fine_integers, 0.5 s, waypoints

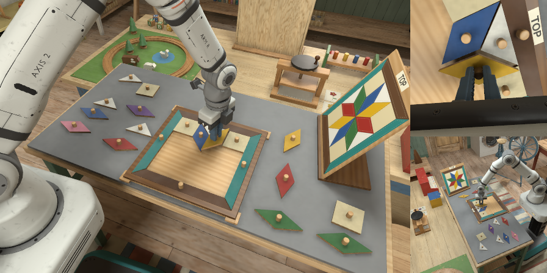R 488 -290 57, 0 0 -100, 92 -39 0, 12. Camera -98 -437 680, 66 21 -72, 30 -95 1
48752,-28974,5726,26181,17360,13,1233

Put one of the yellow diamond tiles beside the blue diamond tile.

48890,-28931,5296,26182,17319,5,699
